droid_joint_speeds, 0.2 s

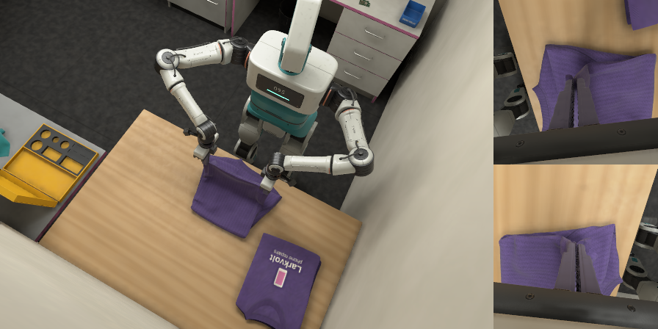R joints 106 39 -116 110 -88 69 -22, 440 -171 923, 6 0 -100, -100 0 -6, 3. L joints 108 32 -117 110 -85 68 -16, 430 130 930, 7 1 -100, 100 -1 7, 7. Torso joints 395. Base. Camera 1026 213 2456, -39 -13 -91, -47 88 8

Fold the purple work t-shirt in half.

[-0.03, -0.03, 0.00, -0.07, 0.02, -0.01, -0.05, 0.97, -0.03, -0.02, 0.00, -0.07, 0.02, 0.00, -0.05, 0.96, 0.000, 0.086, 0.000, 0.00]
